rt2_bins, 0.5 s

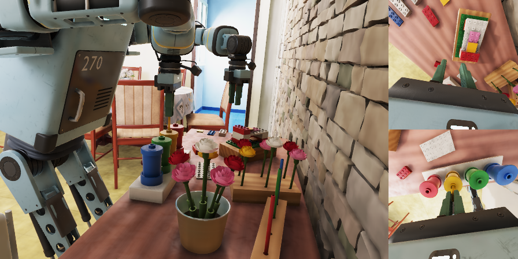R 297 52 202, 0 0 -100, 5 -100 0, 6. L 478 312 211, 0 1 -100, 62 -79 -1, 32. Base. Camera 549 -764 381, -20 94 -26, 98 22 4

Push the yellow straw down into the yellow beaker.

0 128 128 109 128 127 130 204 128 128 128 128 128 128 180 128 128 128
